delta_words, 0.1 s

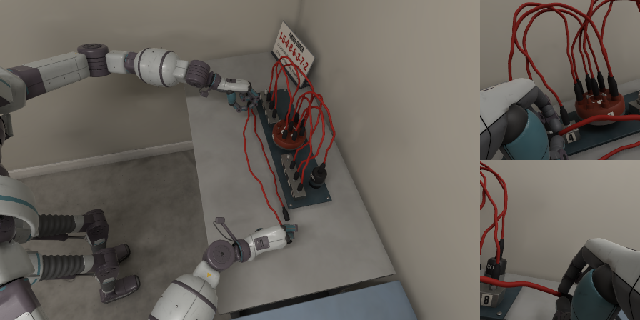R 146 941 318, 53 74 42, 82 -56 -4, 0, tips 23 45 133, 27 70 135, 9 56 78. L 36 932 832, 41 88 -23, -90 35 -25, 0, tips 24 -47 133, 28 -72 135, 9 -56 78. Base. Camera 1835, 0 85 53, 100 0 0

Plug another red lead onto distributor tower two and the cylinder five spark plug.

R left 5 up 13 away 44 tipaway 11 cw 6 tipright 4 open 1t504514494i503487492m500500500 L left 1 up 12 away 22 tipnear 9 ccw 3 tipright 5 open 1t502491496i501511495m500500499 B500500500
